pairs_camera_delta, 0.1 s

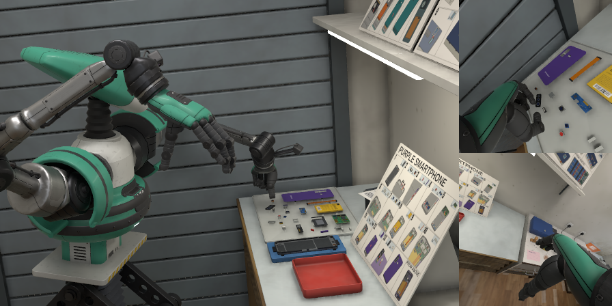R -56 18 1252, 9 96 27, 96 -1 -26, 96, tips 15 -12 123, 21 106 124, 4 106 125, -13 107 122, -28 104 102. L 131 135 2241, 10 96 26, -3 27 -96, 9, tips 18 -30 106, 18 -64 108, 6 -44 74, -10 -40 66, -21 -39 59. Base. Camera 1650, -9 -96 -27

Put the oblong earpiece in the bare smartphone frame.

R: position x=+0 y=+0 z=+0 | L: position x=+2 y=+17 z=+15 rotation rx=-0.5 ry=-4.1 rz=-1.2 grip=+1 thumb thumb_x=+0 thumb_y=+1 thumb_z=+0 index index_x=+0 index_y=+0 index_z=+0 middle middle_x=+0 middle_y=+0 middle_z=+0 ring ring_x=+0 ring_y=+0 ring_z=+0 little little_x=+0 little_y=+0 little_z=+0
